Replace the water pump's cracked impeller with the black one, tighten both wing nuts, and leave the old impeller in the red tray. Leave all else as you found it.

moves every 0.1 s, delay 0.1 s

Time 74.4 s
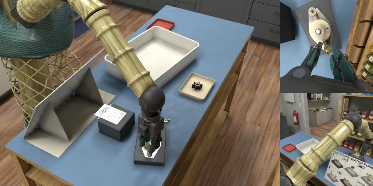C542 R510724429500600500567500426034e439605505

R500498500499558500500e524503523
R499498500500558501500
R499499501500558501500
R500499501500557500500
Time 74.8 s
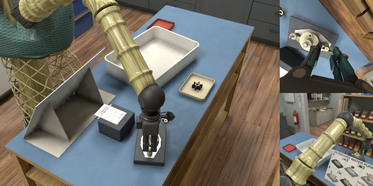C542 R510724429500600500486500401034e450606515

R500499501500557500500e524511520
R500500500500557501500
R500502500500557501500
R500504500500556500500
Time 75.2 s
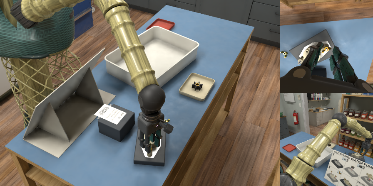C542 R510724429500600500416500445034e459611523

R499506500500551500500e519517515
R499508501500542501500
R501505501500524501500
R500501500500508500500
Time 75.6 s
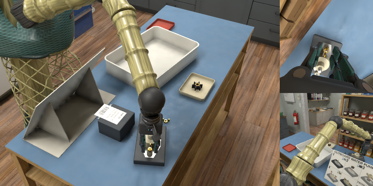C542 R510727429500600500401500510034e467618529

hold
hold
hold
R500499501500500500466
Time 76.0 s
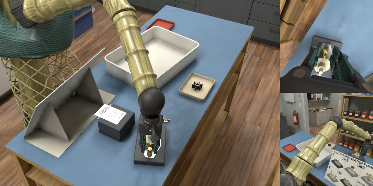C542 R510727428500600500401500513034e468618529

hold
hold
hold
R500500501
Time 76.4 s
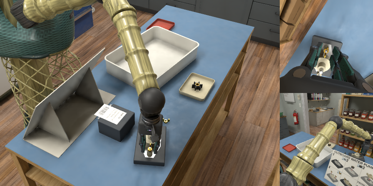C542 R510727429500600500401500513034e468618529

hold
hold
hold
hold
R500499501500486500500
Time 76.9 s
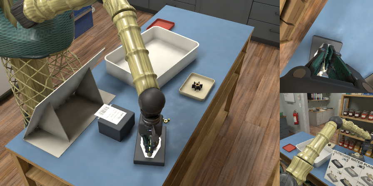C542 R510727429500600500401500513003e468618529

R500499501500465500500
R501499500500451499500e485488487
R501499500500448499500
R501499501500447499500
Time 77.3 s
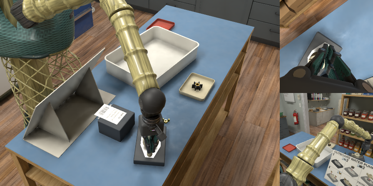C542 R510727429499600500402499480003e464615526

R501499501500447499500
R501499501500447499500e480489483
R501499501500447499500
R501499501501447499500
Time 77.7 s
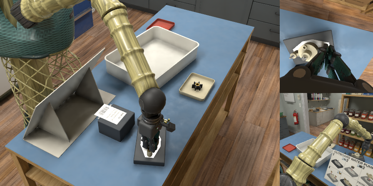C542 R510727428499600499453499412003e456610519

R501499501501447499500
R501499501501447499500e478494480
R501499502501448499500
R501499502501448499500
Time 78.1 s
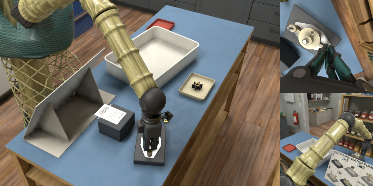C542 R510727428499600499530500405003e447607511

R501499502501447499500
R501499502501448499500e477500479
R501499502501448498500
R501499502501461499500
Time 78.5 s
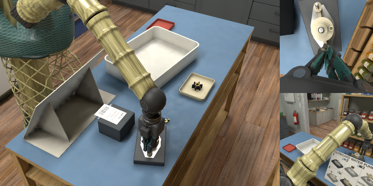C542 R510727428499600499589501454003e438607503

R501499502502482499500
R501499502502496499500
hold
R500499501500500500500
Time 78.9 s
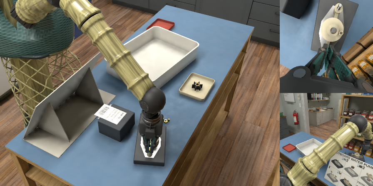C542 R510727428499600499599500488003e433607499

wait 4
R500499501500500500500
hold
hold
hold
R500499501500500500528
R501499502
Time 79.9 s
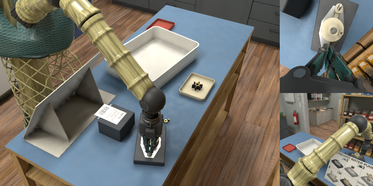C542 R510727428499600499599500488003e433607498

R501498502501501500500
hold
R500499501500504499500
R500497501500516499500
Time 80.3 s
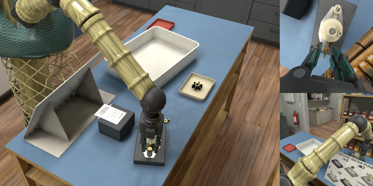C542 R510727429499600500599501487034e433607498

R500495501500530500500
R500493501500544501500
R499493501500553501500
R500494501500556501500e524498524
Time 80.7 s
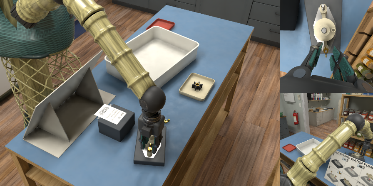C542 R510725429500600500585500448034e437606503

R500496500500557500500e526501525
R500498500499558501500e526503524
R500499500500558501500
R500499501500558500500
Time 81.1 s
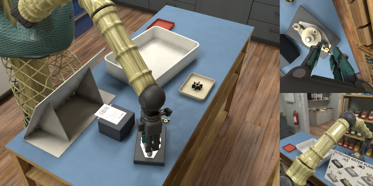C542 R510724429500600500517500401034e447606513

R499499500500557500500e524509522
R499499501500557501500
R500500501500557501500
R500501500500558501500
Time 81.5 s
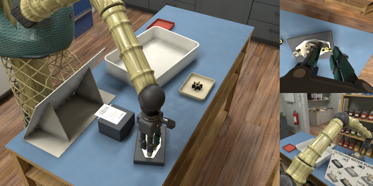C542 R510724429500600500436500423034e457609521

R499504500500555501500
R500507501500550501500e519518514
R500508501500540500500e516516511
R500504500499522500500
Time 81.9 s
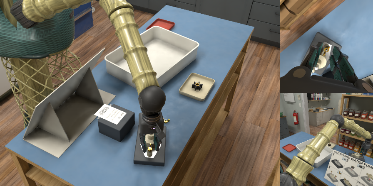C542 R510725429500600500400500493034e465616528

hold
hold
hold
R500500501500500500466
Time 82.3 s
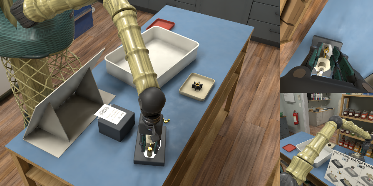C542 R510727429500600499401500513034e468618530

R500500501
hold
hold
hold
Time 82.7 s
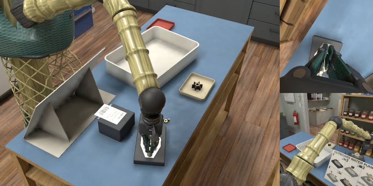C542 R510727429500600500401500513003e468618530

hold
R500499501500493500500
R500499501500474500500
R499499501500456499500
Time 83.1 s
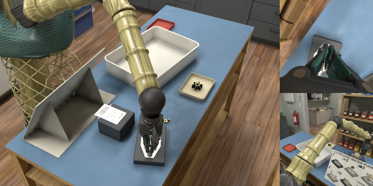C542 R510727429499600500400499504003e468618529

R499499501500448499500
R499499501500447499500e482488484
R499499501501447500500
R499499501500447500500
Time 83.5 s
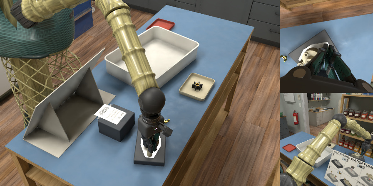C542 R510727429500600499424499435003e461612523

R499499501501447499500
R499499501501448499500e478491480
R500499501501447499500
R500499501500447499500
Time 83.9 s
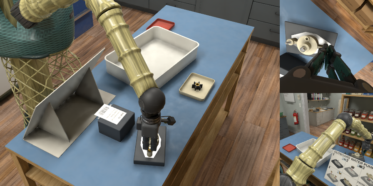C542 R510727428500600500493500400003e452608516

R500499501500447499500
R500499501501447499500e478497480
R500499501501448499500
R500499501501448499500
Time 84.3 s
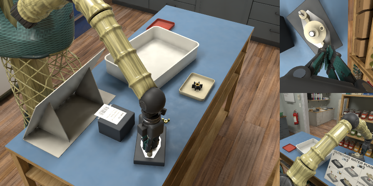C542 R510727428499600499566500425003e443606507

R500499501501447499500
R500499501501454499500
R500498501501474499500
R500499501501491499500
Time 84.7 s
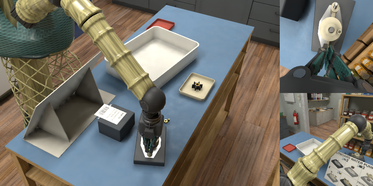C542 R510727428499600499599500484003e434607499

hold
hold
R500498501501501500528
hold
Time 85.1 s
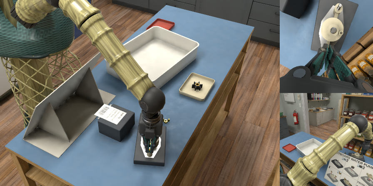C542 R510727428500600499599500488003e433607498

hold
hold
R499499501500504500500
R499497501500515500500
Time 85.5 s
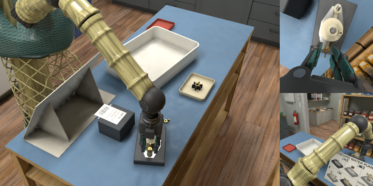C542 R510726428500600500599500487034e432607498

R500495501500529500500
R501493502500544500500
R500493501500554501500e524496524
R500494501500557501500e526498525
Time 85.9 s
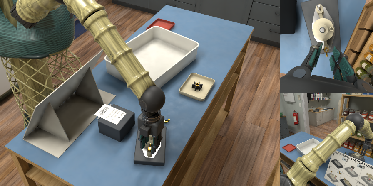C542 R510725428500600500585500448034e436605502

R500496501500557501500e525501524
R499498501500557500500e524503523
R500499500499557500500
R500499500500558501500
